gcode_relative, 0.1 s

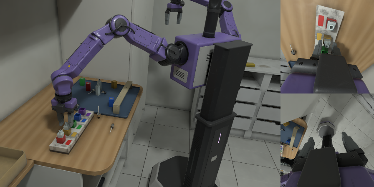R 464 -101 418, 0 0 -100, 0 -100 0, 94. L 103 765 88, 0 0 -100, 67 74 0, 35. Base. Camera -778 986 704, 73 -51 -46, -54 -84 6

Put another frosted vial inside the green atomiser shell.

T2 G91 G1 X12.8 Y-12.2 Z11.6 A0.0 B0.0 C-1.1 S34.8
